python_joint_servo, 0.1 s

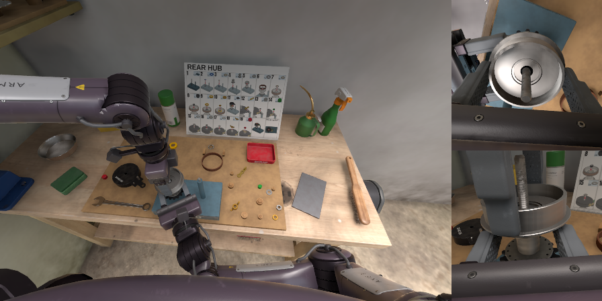R joints 24 5 -101 94 67 -19 -166, 390 199 125, 86 51 0, 51 -86 0, 55. L joints 121 49 -122 125 -72 12 87, 391 199 158, 0 0 -100, 97 25 0, 79. Torso joints 803. Base. Camera 131 8 628, 63 5 -78, 8 -100 0
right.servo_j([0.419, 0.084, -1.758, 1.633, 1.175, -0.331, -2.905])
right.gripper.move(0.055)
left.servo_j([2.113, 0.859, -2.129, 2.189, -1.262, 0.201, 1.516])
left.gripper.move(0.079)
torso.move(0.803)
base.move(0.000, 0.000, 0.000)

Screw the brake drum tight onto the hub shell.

right.servo_j([0.419, 0.084, -1.757, 1.632, 1.173, -0.332, -2.901])
right.gripper.move(0.045)
left.servo_j([2.130, 0.853, -2.152, 2.192, -1.246, 0.207, 1.086])
left.gripper.move(0.073)
